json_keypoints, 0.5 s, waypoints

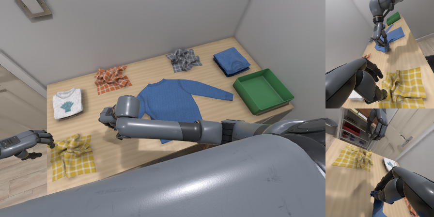R 397 129 116, 1 -1 -100, 51 86 -1, 0, tips 16 39 124, 24 53 126, 6 53 126, -13 48 121. L 349 390 161, -1 -1 -100, -58 82 0, 32, tips 17 -23 124, 26 -71 125, 6 -71 125, -15 -71 121. Base. Camera 112 -16 740, 44 -12 -89, -26 -96 0
{"right": {"points": [396.5, 130.3, 236.1, 392.2, 120.3, 116.2, 402.4, 137.5, 116.1], "thumb": [15.9, 39.0, 124.4], "index": [24.0, 53.4, 125.7], "middle": [5.6, 52.6, 125.7], "ring": [-12.7, 47.9, 120.5]}, "left": {"points": [349.2, 390.4, 281.1, 333.7, 411.0, 161.1, 363.5, 368.6, 161.1], "thumb": [16.6, -22.5, 123.7], "index": [25.7, -70.8, 124.7], "middle": [5.6, -70.9, 124.8], "ring": [-14.7, -71.2, 121.1]}, "base": [0.0, 0.0, 0.000]}

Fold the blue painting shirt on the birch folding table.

{"right": {"points": [426.5, 83.5, 276.3, 420.4, 74.6, 156.4, 433.5, 90.0, 156.3], "thumb": [21.0, 70.5, 110.0], "index": [22.8, 34.2, 117.1], "middle": [5.6, 42.3, 120.4], "ring": [-12.2, 47.9, 120.5]}, "left": {"points": [349.1, 390.3, 281.2, 333.4, 411.0, 161.2, 363.5, 368.3, 161.3], "thumb": [16.3, -22.0, 123.9], "index": [25.5, -71.0, 124.7], "middle": [5.6, -70.3, 124.5], "ring": [-15.1, -71.6, 121.1]}}
